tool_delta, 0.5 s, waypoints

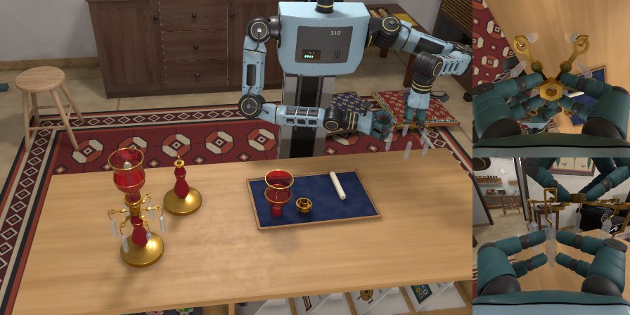R 569 931 1346, 97 -2 -26, -26 1 -97, 11, tips 19 -14 108, 19 14 108, -19 14 108, -19 -14 108. L 597 887 1300, 1 100 0, -23 0 -97, 21, tips 19 19 109, 19 -19 109, -19 -19 109, -19 19 109. Base. Camera 1118, 0 62 78, 100 -1 0

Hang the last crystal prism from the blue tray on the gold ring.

R487500499500499500489t500502499i500497498m500497498r500503498 L500500499500500500485t500492495i502512491m502512492r502487492 B500500500
